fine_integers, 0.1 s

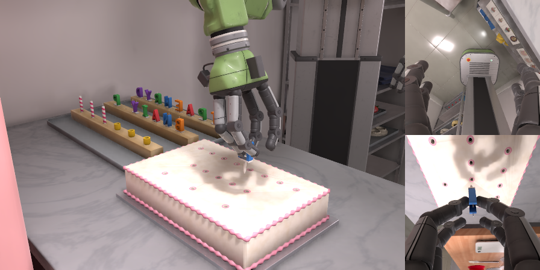R 686 -326 155, 24 24 -94, -69 72 1, 5, tips 18 -10 146, 18 11 147, -18 19 147, -18 -19 147. L 379 87 174, 0 0 -100, 0 -100 0, 126, tips 18 74 147, 18 -74 147, -18 -74 147, -18 74 147. Base. Camera 1308 -376 414, -93 -5 -36, -4 100 -1
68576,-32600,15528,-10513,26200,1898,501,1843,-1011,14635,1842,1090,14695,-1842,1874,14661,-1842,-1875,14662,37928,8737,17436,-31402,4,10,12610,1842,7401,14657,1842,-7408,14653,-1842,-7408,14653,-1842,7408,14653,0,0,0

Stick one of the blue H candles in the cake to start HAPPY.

69069,-32408,13803,-10446,26117,1802,0,1843,-139,14260,1842,-174,14137,-1842,1891,14682,-1842,-1892,14683,37894,8722,17437,-31411,8,-1,12610,1842,7401,14657,1842,-7408,14653,-1842,-7408,14653,-1842,7408,14653,16,8,6
